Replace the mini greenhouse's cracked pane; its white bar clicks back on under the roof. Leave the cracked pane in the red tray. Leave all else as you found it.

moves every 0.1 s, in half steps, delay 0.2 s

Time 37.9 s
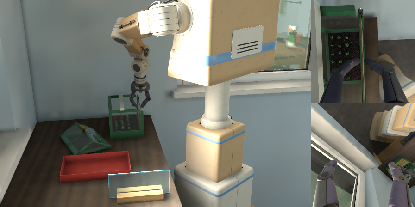C520 R585565701500600500434500425126t500426646i500574647e636481683 L479652667496595529599500514007t500510646i500486646e469550604

L500492498t500500499i500504500
L499472496t500498499i500501499
L499446496t500490495i500512494
L499420496t500482491i500522488
L500402498t500479488i500529483
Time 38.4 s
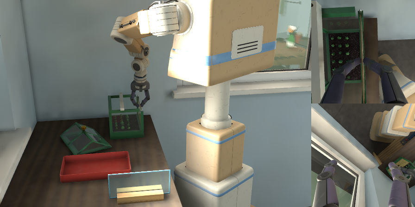C520 R585565701500600500434500425126t500426646i500574647e636481683 L480650667496595530599500514001t500507646i500490647e468549604

L500392498
L497400494
L494414483498496498500
L488430467499488494500t500481489
L476452437500472488500
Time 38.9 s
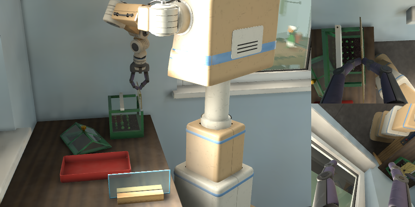C520 R585565701500600500434500425126t500426646i500574647e636481683 L479626667496595530599500514000t500504645i500491646e462532602

L461470404502458484500e427478423
L453484385506450481500
L449494375508444481500
L449506372510442481500
L451512373510444483500
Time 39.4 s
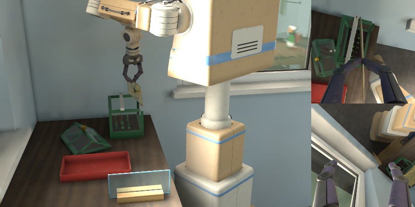C520 R585565701500600500434500425126t500426646i500574647e636481683 L472614648497595531591489540000t500504645i500491646e447524585

L451518371512444484500
L451522375514446486500
L451526375517444488500
L454530381519446489500e520536326
L456538381519446491500
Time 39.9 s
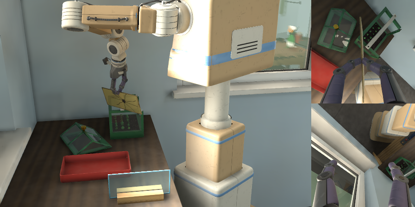C520 R585565701500600500434500425126t500426646i500574647e637481683 L458618615493591540556470577000t500504645i500491646e433531546

L456544381519446493500
L457550387520450495500
L458558393518452500500
L459570404517456504500
L468576422515464504500e503532506
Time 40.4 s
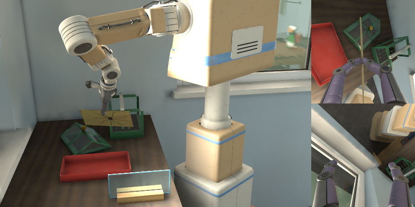C520 R585565701500600500434500425126t500426646i500574647e636481683 L446629584479585549511453587000t500504645i500491646e446539503

L479572448510476503500e491542521
L493554479e493544523
L501530496502496502500
hold
hold
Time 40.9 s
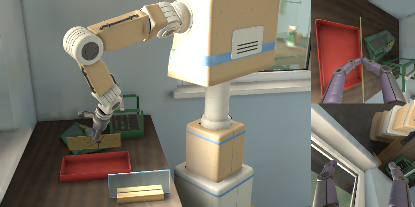C520 R584565701500600500434500425126t500426646i500574647e636481683 L438647567464579549489444582000t500504645i500491646e448546502

hold
hold
hold
L502498502
L503498504
hold
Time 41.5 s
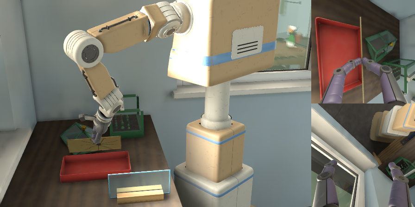C520 R585565701500600500434500425126t500426646i500574647e636481683 L438649567463579549488444582000t500504645i500491646e448548503

hold
hold
L502516500500502502500
L502538498502506502500
L504550497
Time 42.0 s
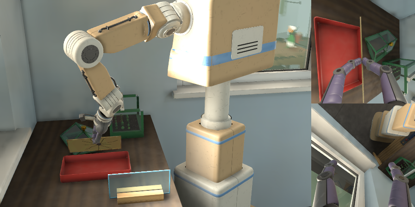C520 R585565701500600500434500425126t500426646i500574647e636481683 L438649567463579549488444582000t500504645i500491646e447548503

L504554497
L502540500
L502524500
hold
hold
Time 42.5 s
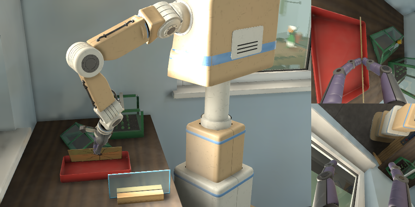C520 R584565701500600500434500425126t500426646i500574647e636481683 L438661567464578551491443582000t500504645i500491646e447558509

L502498500t500482490i500529483
hold
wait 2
L501508496492500499500t500491495i500516492
L503520490486500498500t500499500i500501500
L502526488484500498500t500502500i500498500
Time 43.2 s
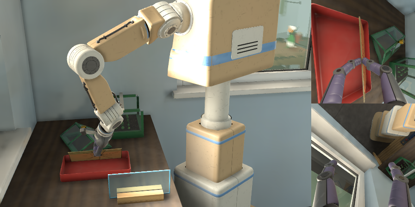C520 R585565701500600500434500425126t500426646i500574647e636481683 L438663567464578550491443582000t500504645i500491646e447559510

L504526485482500498500t500504500i500497500
L504526483480500499500t500514500i500491499
L504524483479500497500t500520500i500486499
L504524485479500497500t500514500i500485499
L504520483479500497500t500506500i500493500
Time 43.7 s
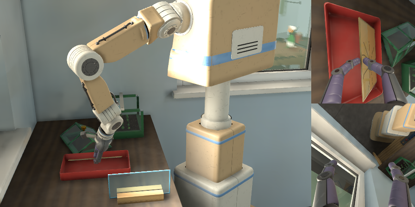C520 R585565701500600500434500425126t500426646i500574647e636481683 L439670563465586538490456589008t500510645i500485646e446560513

L504514483482500498500i500501501
L504506481484500498500i500504501
L504494481488500500500i500504501
L502480486492498499500
L503464492i500501500
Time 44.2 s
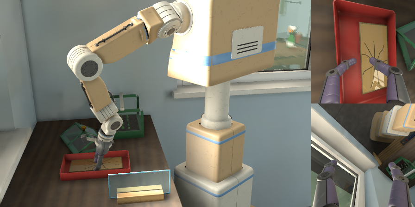C520 R585565701500600500434500425126t500426646i500574647e636481683 L439675559467592523489472595031t500524645i500476646e445561517

L505454495498496500500
L513458490498480500500
L520468483498464498500
L527476478496450499500
L531478476496442499500
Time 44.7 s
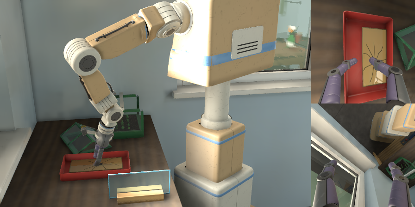C520 R585565701500600500434500425126t500426646i500574647e636481683 L441667556466593517482477596029t500524645i500478647e444555513

L533478475496440497500e492512529
L533480472496440497500e489518540
L531482472496440497500
L529482472496440497500
L528482470494438497500
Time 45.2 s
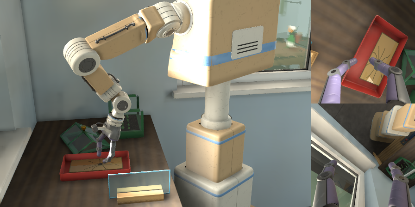C520 R585565701500600500434500425126t500426646i500574647e636481683 L448661549466594496437480575029t500523645i500478647e443557517

L528482470494438497500e492514545
L528484470495438495500e487494540
L530484470495440495500e482480533
L530484470497440494500e488478516
L528484470497438494500
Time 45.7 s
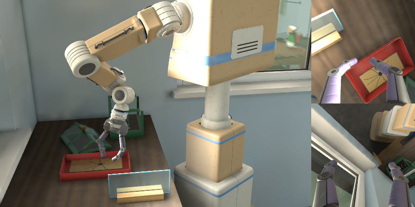C520 R585565701500600500434500425126t500426646i500574647e636481683 L456656542476595478406484531029t500523645i500478647e441560526

L530484470497438494500
L530484470499438494500
L528484470501440496500
L528484470501440496500
L530486470501442496500
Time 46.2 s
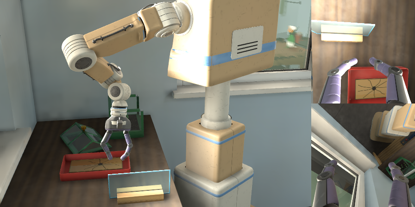C520 R585565701500600500434500425126t500426646i500574647e636481683 L464653534496595469403489477029t500523645i500478647e440555523

L530486470503442496500
L528486470503440496500
L528486470503440496500
L528486470506440497500
L530486468506440497500
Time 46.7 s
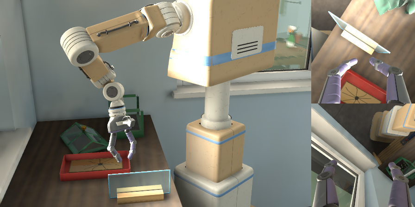C520 R585565701500600500434500425126t500426646i500574647e636481683 L472649526516595474430492429029t500523645i500478647e444547508

L530488468504440497500
L530490468504440497500
L530492468506442499500
L530494470506444499500
L525498475504454499500
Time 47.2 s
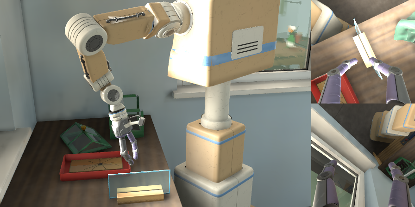C520 R585565701500600500434500425126t500426646i500574647e636481683 L480647518529595490479496402029t500523645i500478647e453535494

L518502484504468501500
L509502491502482502500
L505500495
hold
hold
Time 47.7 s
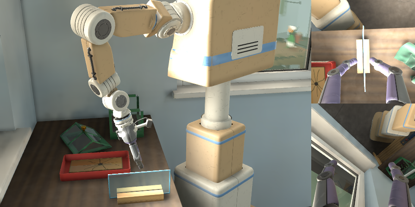C520 R585565701500600500434500425126t500426646i500574647e636481683 L485647513529596504515500401029t500523645i500478647e458528489

hold
L502498500
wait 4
L500526498500502500500t500496501i500505500
L497552496500504500500
L498554498t500496500i500505500
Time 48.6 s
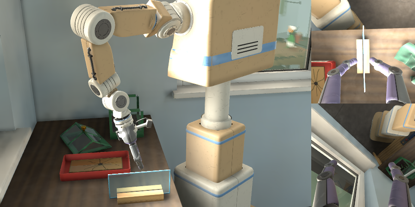C520 R584565701500600500434500425126t500426646i500574647e636481683 L485647513529596504515500401029t500523645i500478647e458529489

L500538498500502500500t500494500i500505500
L502520498i500505500
Lt500495500i500505500
Lt500495500i500505500
Lt500495500i500505500
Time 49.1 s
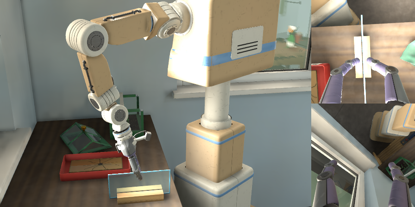C520 R584565701500600500434500425126t500426646i500574647e636481683 L484658513530595504512500401014t500516646i500485647e452539495

Lt500495500i500505500
Lt500495500i500506500
Lt500495500i500505500
L502494500t500493497i500511495
L502476500t500486492i500522487
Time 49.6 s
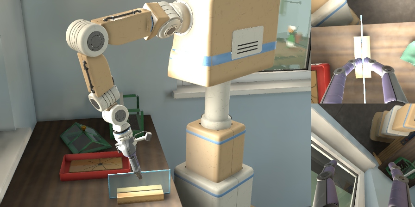C520 R585565701500600500434500425126t500426646i500574647e636481683 L484658513530595504513500401001t500509646i500491647e452539495

L502456500t500480487i500531479
L502446502500502500500i500529481
L501446508500508500500t500480489i500529482
L495452527500522500500
L490460546500538500500
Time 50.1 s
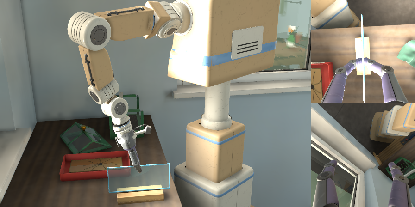C520 R585565701500600500434500425126t500426646i500574647e636481683 L484651513530595503512500401000t500507645i500494646e456532491

L485464558500550500500
L484466565500556500500
L485470567500558500500
L487474570500562500500
L489476568498560500500
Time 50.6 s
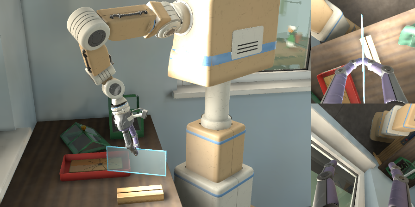C520 R584565701500600500434500425126t500426646i500574647e636481683 L481641525529596494477500403000t500507645i500494646e453533493

L488476566498560500500e446548598
L491476568498560500500e447532618
L491476568498560500500e452514629
L493476569500562500500e461494636
L493478568500562500500e473480637
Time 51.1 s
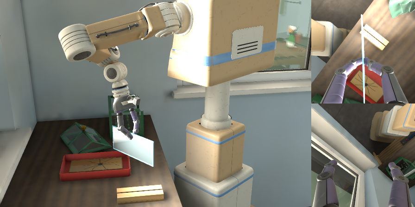C520 R585565701500600500434500425126t500426646i500574647e636481683 L477634543521596480429501430000t500507645i500494646e440546516

L495478567500562500500e486466637
L497480567500560500500e499456633
L497480567500558500500e513446631
Re498500500 L496480565500558500500e524440620
L498480565500560500500e537436612
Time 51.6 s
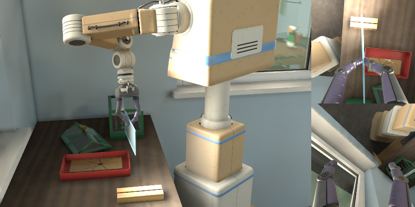C520 R585565701500600500434500425126t500426646i500574647e636481683 L474629562506596471402500480000t500507645i500494646e434540552

L498482565500558500500e541444596
L499482567500560500500
L498482565500560500500
L500484564502560500500e540470555
L500484564502560498500e547464552
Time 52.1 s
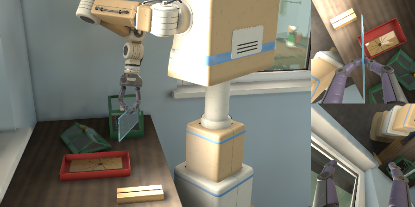C520 R585565701500600500434500425126t500426646i500574647e636481683 L472624580490595472406500534000t500507645i500494646e443525580

L500484563500558500500e540468543
L500484564502560500500e535478534
L500484564502560500500e532482528
L500486563502560500500
L502486564502560500500
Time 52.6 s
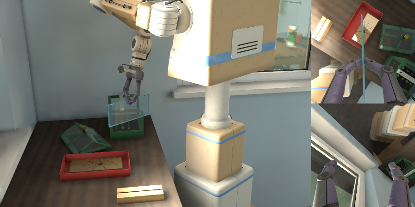C520 R585565701500600500434500425126t500426646i500574647e636481683 L472621598477595481438501579000t500507645i500494646e454518593

L502486564500562500500
L502486562500560500500
L504488562502560500500
L504488564502560500500
L504488564502560500500
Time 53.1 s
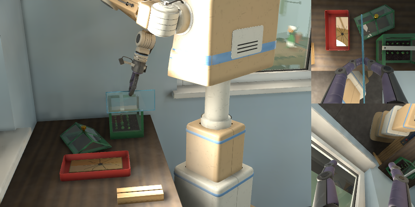C520 R585565701500600500434500425126t500426646i500574647e636481683 L472618616471596496489501599000t500507645i500494646e461515598

L506490564502562500500
L506490564502562500500
L506492564502562500500
L506494564502560500500
L508496561502560500500
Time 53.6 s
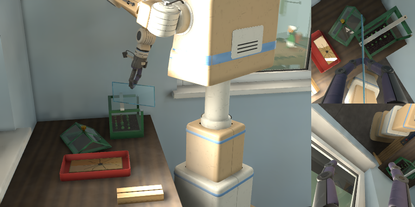C520 R585565701500600500434500425126t500426646i500574647e636481683 L474616635473596512543501590000t500507645i500494646e463513599

L510496563502562500500
L510498563502562500500
L510502563502560500500
L512512561502558500500e504536514
L513518557500554500500
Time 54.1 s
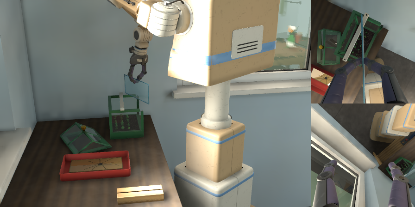C520 R585565701500600500434500425126t500426646i500574647e636481683 L476615653484596525585500553000t500507645i500494646e464513600

L509526541500542500500
L505528524502526500500
L503518508
L502504498
hold
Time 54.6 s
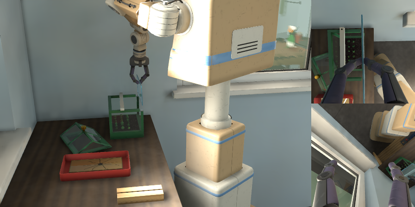C520 R585565701500600500434500425126t500426646i500574647e636481683 L479621667496596529599500514000t500507645i500494646e467521604

hold
hold
hold
L499496494
L499496492
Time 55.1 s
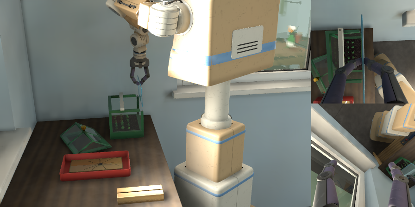C520 R585565701500600500434500425126t500426646i500574647e636481683 L480622667496596529599500514000t500507645i500494646e467522604

hold
hold
hold
hold
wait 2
L497506496505500505500
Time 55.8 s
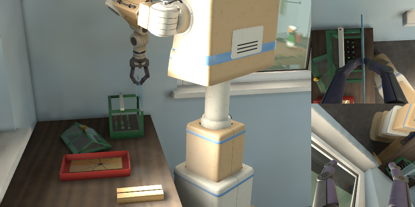C520 R585565701500600500434500425126t500426646i500574647e636481683 L479622667496596529599500514000t500507645i500494646e466522604

L497512496509498509500e496520501
L499516496509498507500e492524497
L501514492506500501500e487522494
L501508492506500499500
L501504490
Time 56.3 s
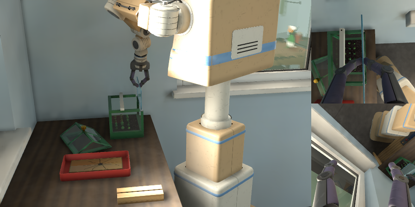C520 R585565701500600500434500425126t500426646i500574647e636481683 L479625667492594534599504515000t500507645i500494646e465525604

L501504492498500500500
L501504494496500501500e503516504
L502506498494500499500e505520505
L498508500492500499500e509518507
L499508504494500499500e513516510
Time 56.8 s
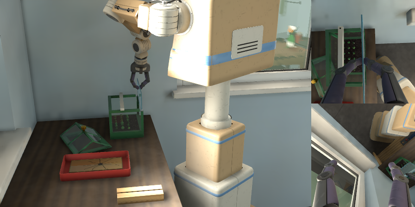C520 R585565701500600500434500425126t500426646i500574647e636481683 L479627665492594534599503515000t500507645i500494646e464528603

L500508502496500501500e511516509
L500502502498500500500e507508509
hold
hold
hold
